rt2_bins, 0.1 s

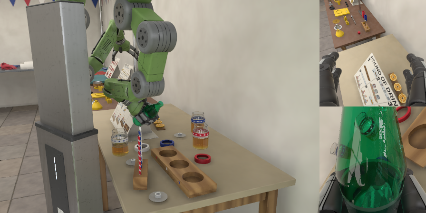R 294 -89 148, 63 -40 -66, -77 -29 -57, 0, tips 18 -8 143, 18 3 140, -18 6 142, -18 -4 142. L 481 308 416, 63 44 -64, 58 -82 0, 126, tips 18 74 147, 18 -74 147, -18 -74 147, -18 74 147. Base. Camera -633 -959 543, 72 65 -25, 67 -75 -1

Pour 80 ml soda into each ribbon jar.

0 119 133 131 127 132 129 255 128 128 128 128 128 128 128 128 128 128 128 128 128 128 128 128 128 128 0 128 128 128 128 128 128 128 128 128 128 128 128 128 128 128
